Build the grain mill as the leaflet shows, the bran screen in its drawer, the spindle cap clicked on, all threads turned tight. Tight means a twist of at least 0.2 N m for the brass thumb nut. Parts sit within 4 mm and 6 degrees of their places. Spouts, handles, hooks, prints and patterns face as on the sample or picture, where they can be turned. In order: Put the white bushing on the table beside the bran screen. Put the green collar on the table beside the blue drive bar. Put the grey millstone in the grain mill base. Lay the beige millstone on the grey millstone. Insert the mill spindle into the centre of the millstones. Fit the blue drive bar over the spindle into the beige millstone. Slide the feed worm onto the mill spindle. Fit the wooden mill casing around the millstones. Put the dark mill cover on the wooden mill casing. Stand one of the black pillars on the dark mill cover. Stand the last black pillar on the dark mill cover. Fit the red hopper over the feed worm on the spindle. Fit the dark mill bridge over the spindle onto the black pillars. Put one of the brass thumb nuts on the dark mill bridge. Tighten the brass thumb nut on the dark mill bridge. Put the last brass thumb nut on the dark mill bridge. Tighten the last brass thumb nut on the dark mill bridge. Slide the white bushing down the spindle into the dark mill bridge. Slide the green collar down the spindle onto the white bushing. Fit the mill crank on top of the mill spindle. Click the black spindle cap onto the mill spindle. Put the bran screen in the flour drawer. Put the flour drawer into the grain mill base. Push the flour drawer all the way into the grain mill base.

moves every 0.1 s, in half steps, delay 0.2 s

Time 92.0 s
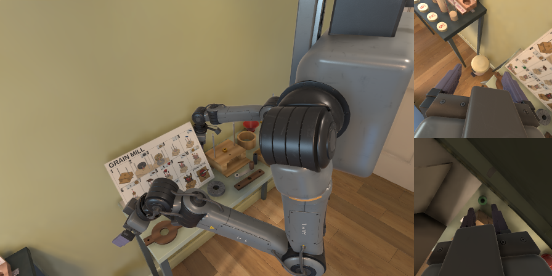C536 R475713510490599499496500600038e556631470 L431655362434574515523501597094e549649334

hold
hold
R499510501
R499522501
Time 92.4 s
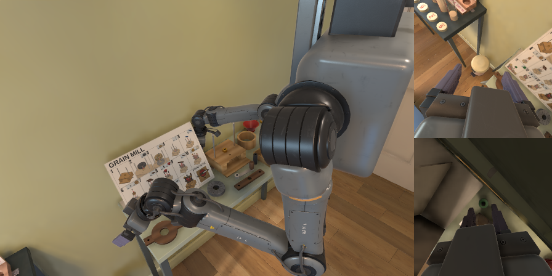C536 R475715510490599499496500600038e556630470 L431655362434574515523501597094e549649335

R501530501
R501532501
R500528500
R497520500
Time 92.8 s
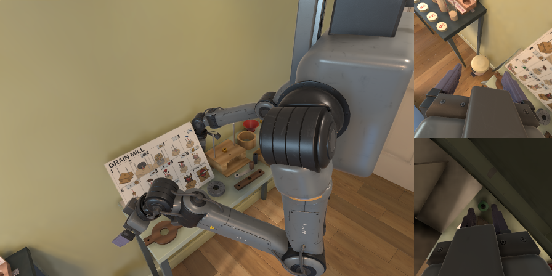C536 R475721510490599499496500600038e552627472 L431655362434574515523500597094e549649335

R499512499
R500504500
hold
R500500500501500501476
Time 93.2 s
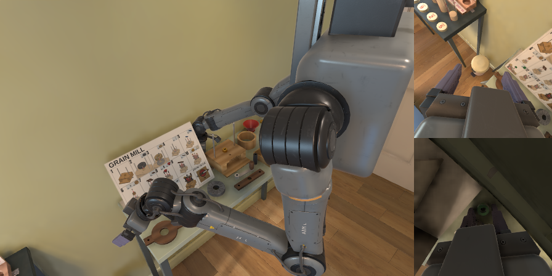C536 R475724510490599499496500600038e549624474 L431655362434574515523501597094e549649334

R500500500
hold
hold
hold
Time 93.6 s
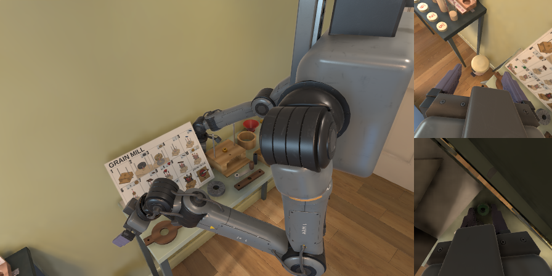C536 R475724510489599500496500600026e550625473 L431655362434574515523501597094e549649335

hold
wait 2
R500484500
R501464501
R509448503500502500500
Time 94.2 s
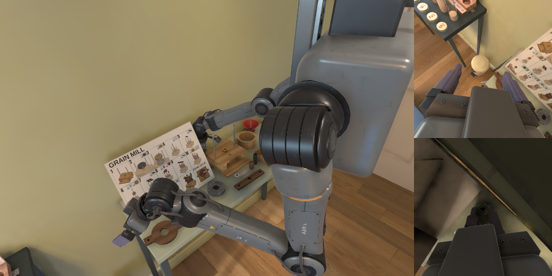C536 R475723510489599500496500600025e552626473 L431655362434574515523500597094e549649335

R514434508500506500500
R527422515501514501500
R542412523503522503500
R547414526503526503500
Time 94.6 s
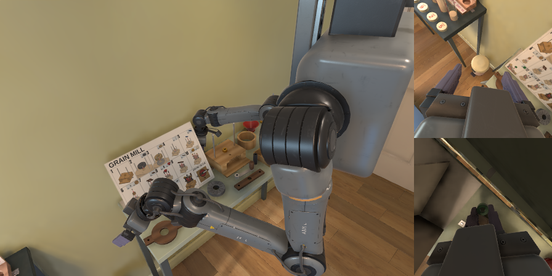C536 R477710511488599501499499600025e561635468 L431655362434574515523500597094e549649335

R543422524503524503500
R532442519501518501500
R522464512500512500500
R509482505
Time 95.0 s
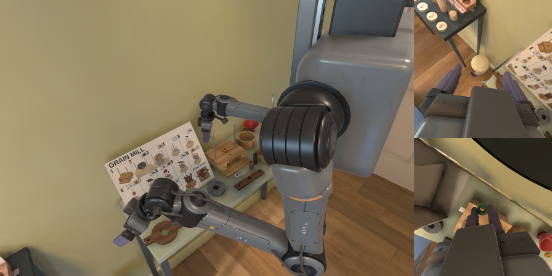C536 R486692517486599505517497598025e569640463 L431655362434574515523500597094e549649335

hold
R500500500
hold
hold
